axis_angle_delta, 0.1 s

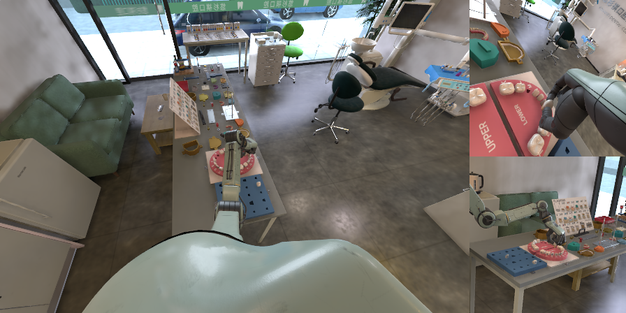R 569 -454 67, -1 3 -100, 13 -99 -3, 3, tips 22 39 128, 25 70 130, 8 54 76, -13 52 67. Base. Head -35 52. Camera 93 -43 835, 51 -35 -78, -57 -82 0

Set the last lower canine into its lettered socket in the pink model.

position: 3.2 -2.2 -0.1; rotation: -0.02 -0.17 0.99 6.6; gripper: 0.0; thumb: 0.1 0.8 -0.4; index: 0.1 -0.9 -0.4; middle: 0.0 0.0 0.0; ring: 0.0 0.0 0.0
base: 0.0 0.0 0.0
head: 0.1 0.0
